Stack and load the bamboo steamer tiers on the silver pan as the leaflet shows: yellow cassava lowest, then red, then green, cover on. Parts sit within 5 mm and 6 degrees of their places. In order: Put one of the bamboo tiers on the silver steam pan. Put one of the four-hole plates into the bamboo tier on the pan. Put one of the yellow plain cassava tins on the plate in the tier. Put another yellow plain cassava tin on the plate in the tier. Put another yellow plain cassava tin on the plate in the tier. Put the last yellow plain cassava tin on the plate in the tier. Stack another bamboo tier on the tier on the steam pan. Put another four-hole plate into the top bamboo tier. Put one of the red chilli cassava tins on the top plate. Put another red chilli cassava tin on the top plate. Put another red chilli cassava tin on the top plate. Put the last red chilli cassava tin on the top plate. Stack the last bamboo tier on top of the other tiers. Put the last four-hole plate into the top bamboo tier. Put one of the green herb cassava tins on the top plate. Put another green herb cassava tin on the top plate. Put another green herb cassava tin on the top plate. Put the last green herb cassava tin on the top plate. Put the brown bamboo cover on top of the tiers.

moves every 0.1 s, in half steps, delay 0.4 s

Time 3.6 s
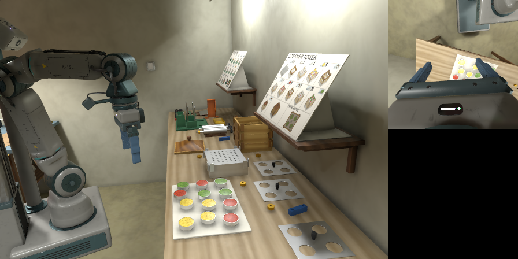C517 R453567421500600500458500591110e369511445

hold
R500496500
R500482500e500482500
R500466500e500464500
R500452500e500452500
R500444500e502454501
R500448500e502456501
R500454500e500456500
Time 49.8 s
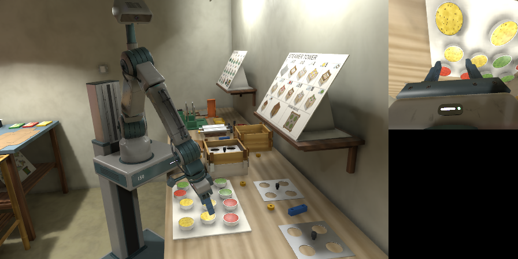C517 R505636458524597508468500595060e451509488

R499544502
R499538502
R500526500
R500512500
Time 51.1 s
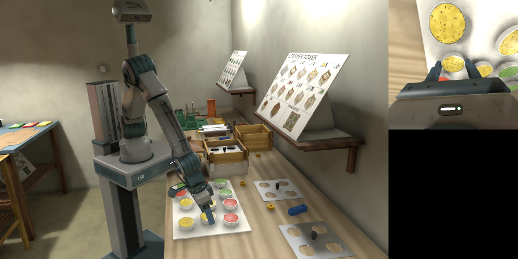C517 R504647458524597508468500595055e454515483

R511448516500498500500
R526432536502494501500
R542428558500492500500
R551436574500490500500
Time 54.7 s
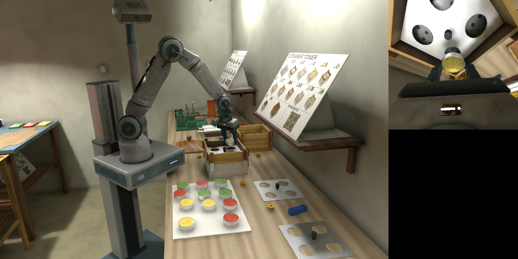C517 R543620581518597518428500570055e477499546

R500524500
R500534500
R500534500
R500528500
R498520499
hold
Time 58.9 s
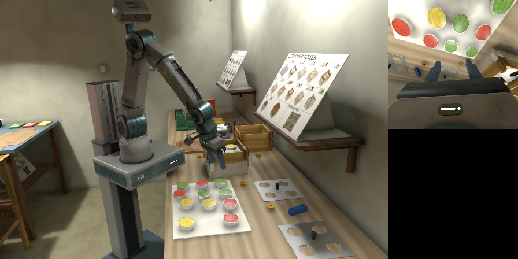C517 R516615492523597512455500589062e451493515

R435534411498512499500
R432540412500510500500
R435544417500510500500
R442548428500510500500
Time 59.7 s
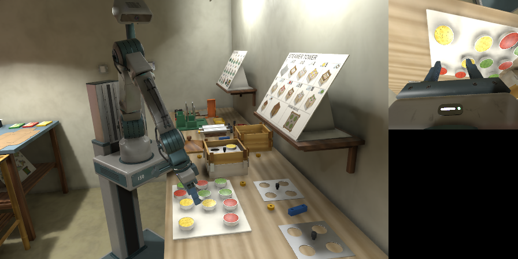C517 R490629456525596508470500595062e442503493

hold
hold
hold
hold
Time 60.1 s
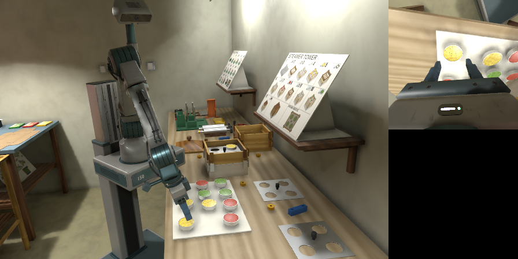C517 R485637451525596508472500596062e441507487

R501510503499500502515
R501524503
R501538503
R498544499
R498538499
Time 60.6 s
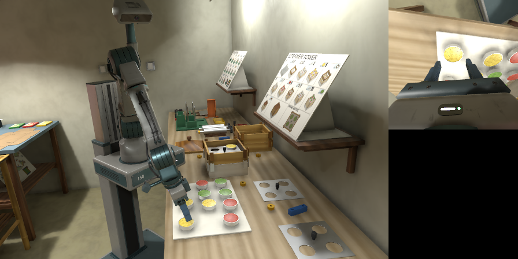C517 R485637451525596507472500596062e441508486

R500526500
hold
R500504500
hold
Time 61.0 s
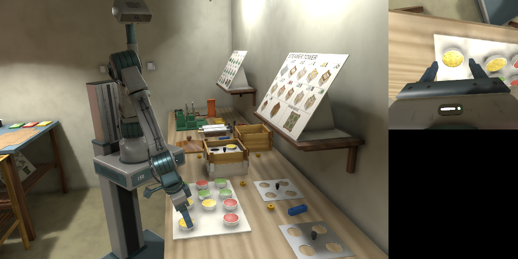C517 R485644451524597507471500596077e442512481

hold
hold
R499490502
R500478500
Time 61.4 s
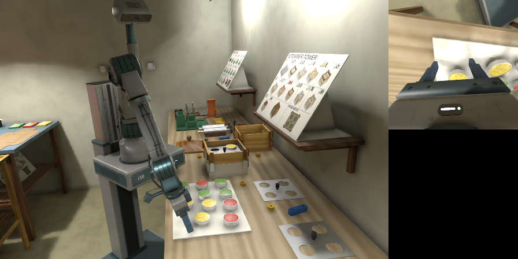C517 R485647451525597507471500596077e443514480

R500462500
R500454500
R499460502
R500474500
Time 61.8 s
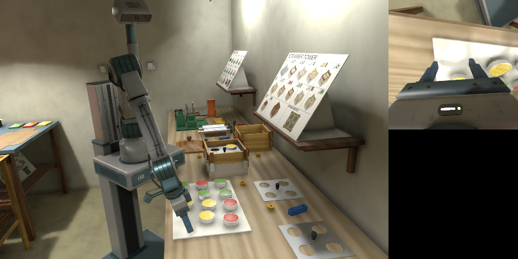C517 R485646451524597507471500596077e442512482

R500488500
hold
hold
hold
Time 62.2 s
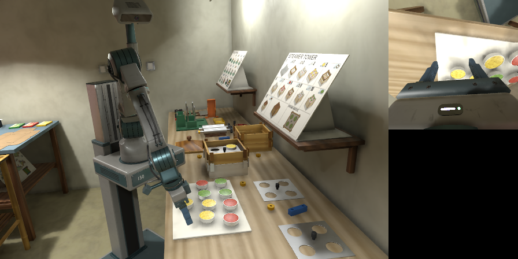C517 R485638451524597507472500596077e441507487

hold
R509488503500498500497
R520476509500496500500
R547470522500488500500
R571474534500482500500e539492523
R578496537500478500500e547504511
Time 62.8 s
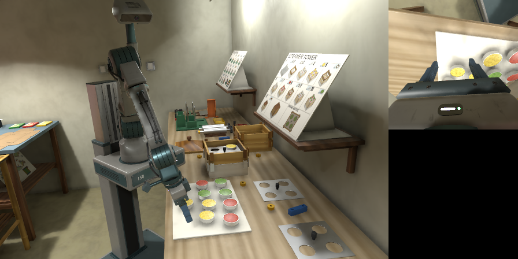C517 R485637451524597507471500596077e441507487

R567516533500482500500
R542528520501488498500
R520526509
hold
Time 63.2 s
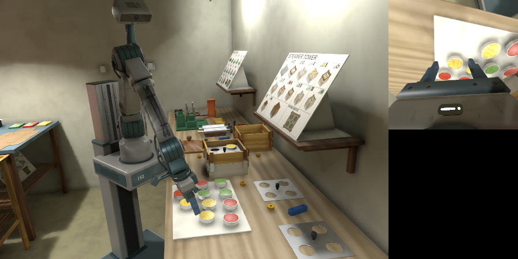C517 R496631456524597510463500593074e448505491

R500506500500500500500
hold
R500500500
hold
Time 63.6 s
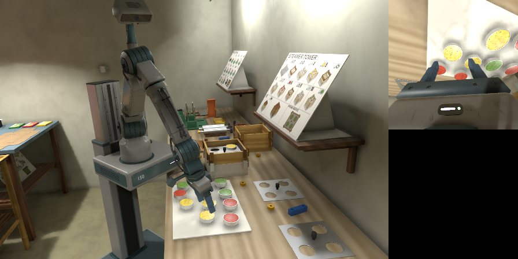C517 R504636460523597512456500590074e452509489

hold
hold
R498512499500500500503
R499524497
R499538497
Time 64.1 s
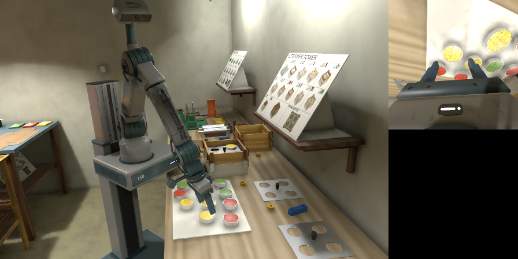C517 R504637460523597512456500590074e452509489

R501542498
R500538500
R500526500
hold
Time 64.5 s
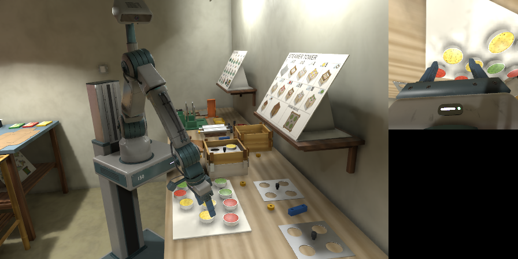C517 R504641459523597512456500590077e453511486

hold
hold
R500500500500500500460
R500500500500498500460
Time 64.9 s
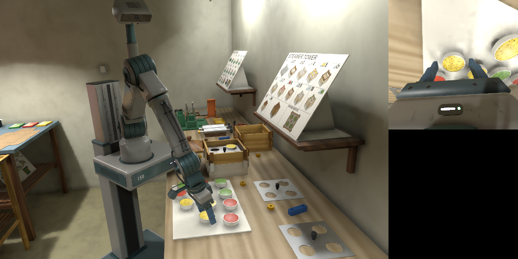C517 R504647459523597512456500590077e454515483

R500500500500498500460
R500500500500500500460
R500500500500500500490
R500500500500500500490
R500492500500500500490
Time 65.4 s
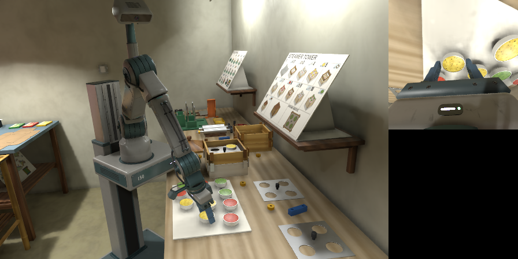C517 R504647459523597512455500589055e454515483

R500480500
R506460506500502500500
R518440516500508500500
R535428535500514500500
R550428553500520500500
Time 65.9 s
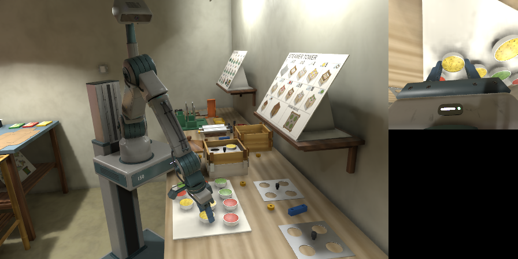C517 R504645459523597512455500589054e454514483

R560436566500524500500
R564444574500526500500
R562450580502528501500
R561454582502530501500
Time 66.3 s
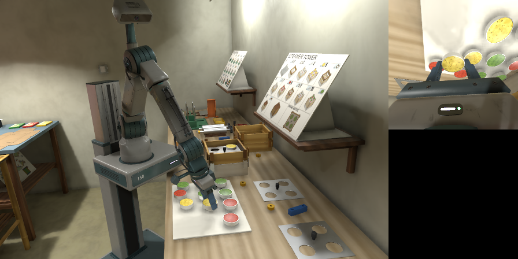C517 R510632465524597509464500593054e455505495

R558458585500530500500
R555460588500530500500
R551462593500532500500
R548466596500534500500
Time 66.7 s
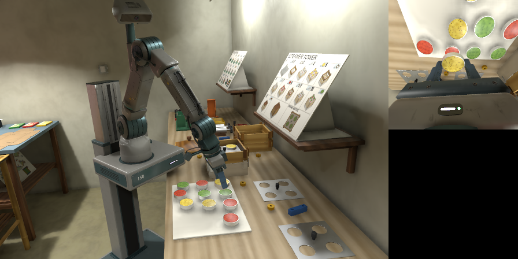C517 R523621481525597505483500599054e460498511

R543470599500534500500
R539472599502532501500
R534474602502532501500
R528478604500534500500
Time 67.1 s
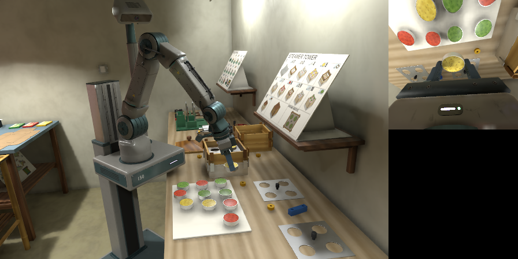C517 R534613499526597498505500600054e463494527

R523482607500534500500e500498576
R518484609500534500500
R514490610500534500500
R509496611500532500500
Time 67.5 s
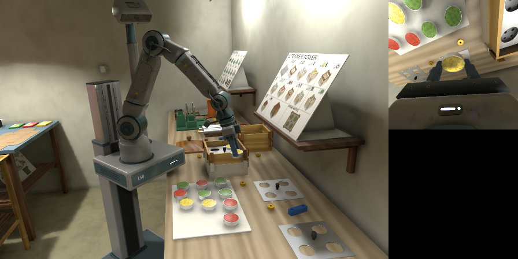C517 R541608520525597493528500596054e464492542

R504510607500532500500
R500526601500530500500
R497544579500522500500
R498558544503512499500
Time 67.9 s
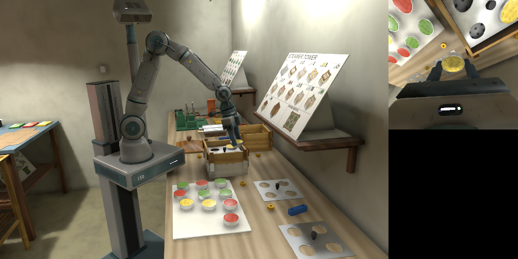C517 R544606542522597487550500587054e464493556

R500558513
R500544500
R498524499500500500500
R498510499
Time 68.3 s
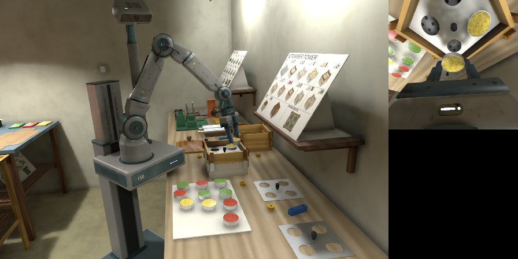C517 R545614558520596483563500578054e468497567

hold
hold
hold
hold
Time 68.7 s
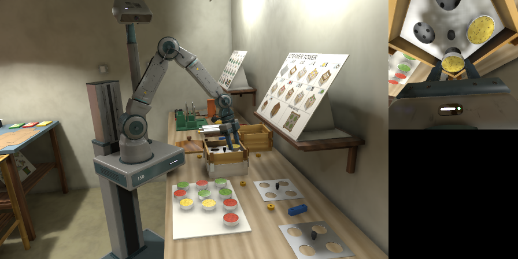C517 R544620558520597484563500577054e472499568

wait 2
R502510501
R502522501
R502530501
R500530500
R500524500500502500500
R500518500
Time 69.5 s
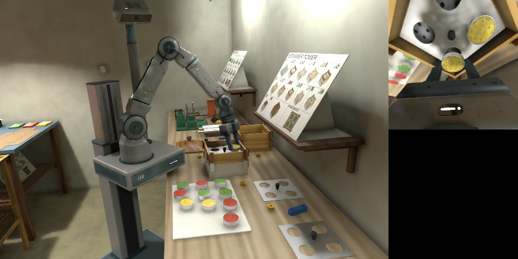C517 R545622558520597484563500577054e474500569

R500510500
hold
hold
R500500500500500500510
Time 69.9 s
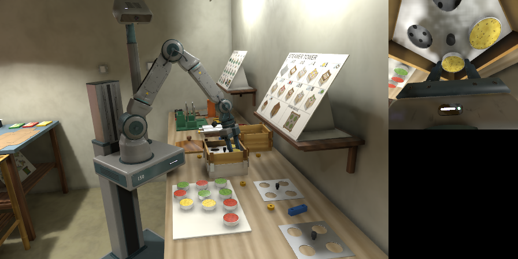C517 R545627558520597484564500577054e477503570

R500500500500500500507
hold
hold
hold
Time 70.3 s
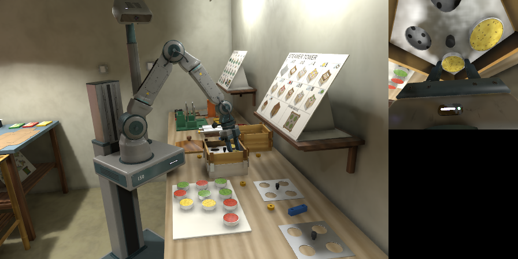C517 R545628558520597483564500577054e477503571

hold
R500484500
R500464500
R498442499
R496430494
R485426468501500503500
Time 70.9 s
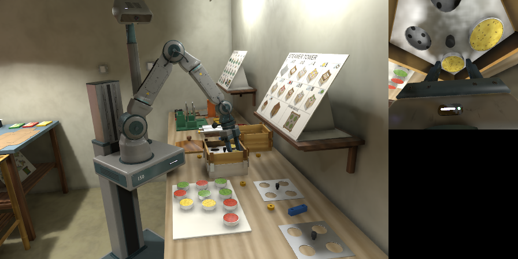C517 R545628558520597483564500577061e477503570

R471436435503500505500
R457462408506500508500
R452488398506500508500
R449510394506500508500
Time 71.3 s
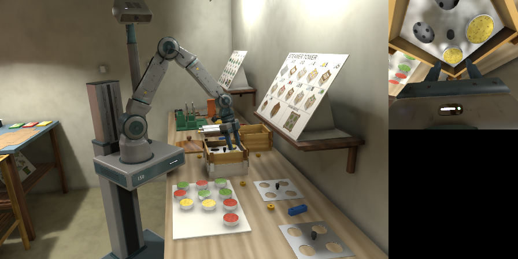C517 R544616558520597484564500577061e468496566

R449520392506502508500
R449526392506502508500
R451530395506500508500
R450534397506500508500
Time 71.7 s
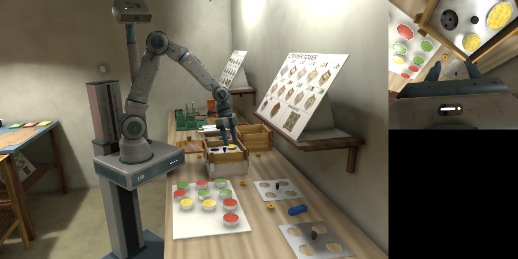C517 R536609539515598487564500577061e462492554

R450536397506502508500
R452540398506502508500
R453544400506500506500
R453546400506500506500
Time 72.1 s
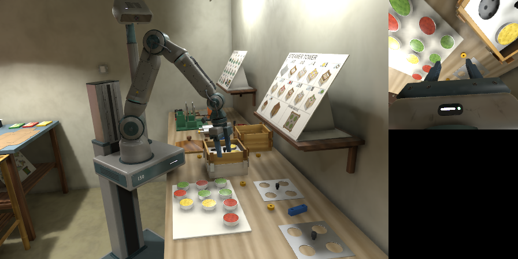C517 R525615518510599491564500577061e464492544

R454550404504500506500
R460552413504502508500
R467550428
R477542450503500503500
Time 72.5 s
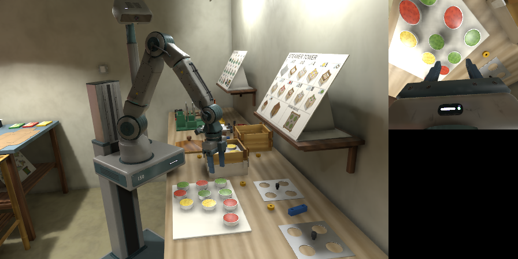C517 R515623498505600496564500576061e469496531

R485532474
R495518490
hold
hold
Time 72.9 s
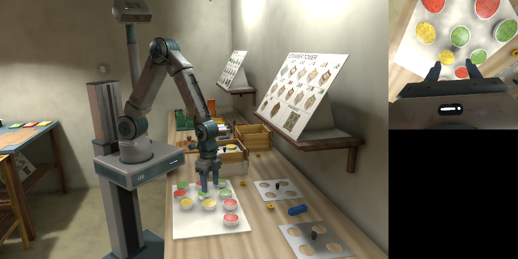C517 R507634481501600499565500576061e474503518

hold
hold
R501510498499500502515
R501524498e520514496
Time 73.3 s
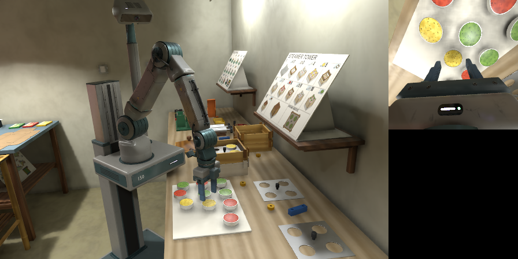C517 R506637479500600500565500576061e475504516

R501538498e527524488
R501546498
R501538498
R500526500
R497512501
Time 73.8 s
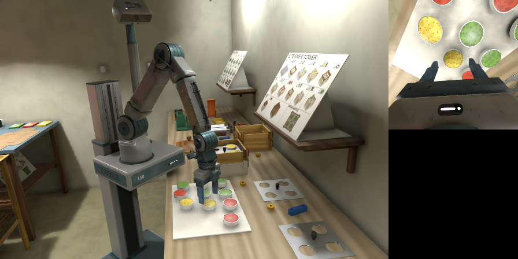C517 R506641479499600500565501576076e478507514

hold
R500500500
hold
R500500500500502500460
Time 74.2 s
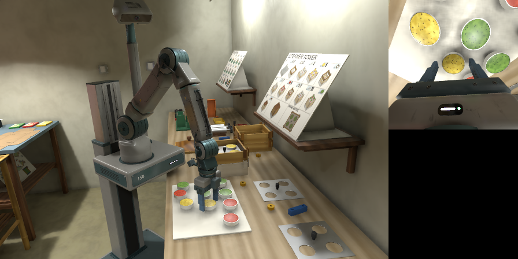C517 R506647478499600500565501576076e481511511

R500500500500502500460
R500500500500500500460
R500500500500498500490
R500496500500500500490
R500484500500500500490
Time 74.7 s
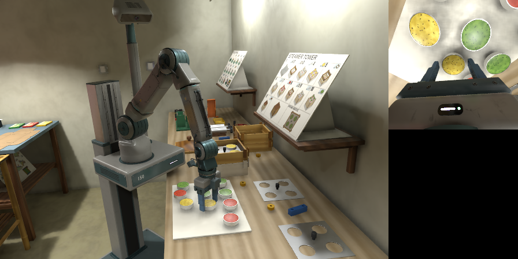C517 R506647478499600500565501576055e481511511

R502468501
R507440511
R513420523
R527410545
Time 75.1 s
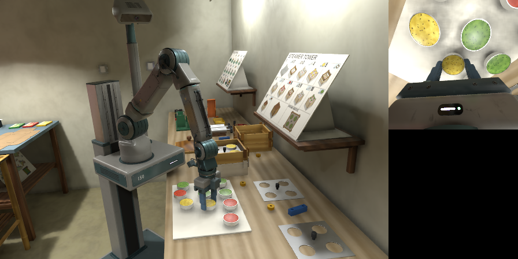C517 R506647478499600500565501576055e480510512

R536414563
R546424578
R544434589
R544442595500502500500
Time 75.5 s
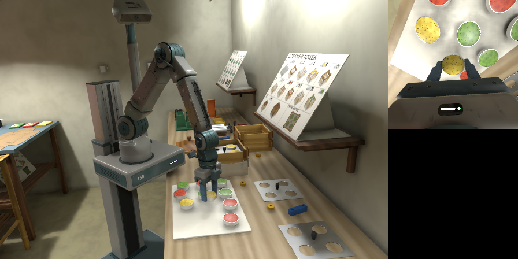C517 R508634482500600499565501576055e474502522

R540448600
R537456605
R531462609502500501500
R526468612
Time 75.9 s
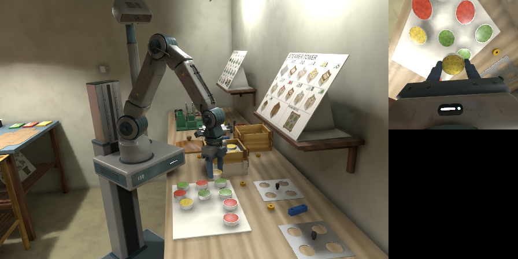C517 R517619498499600499565501576055e468495535

R519472614
R512476616
R507480618
R500486620500502500500
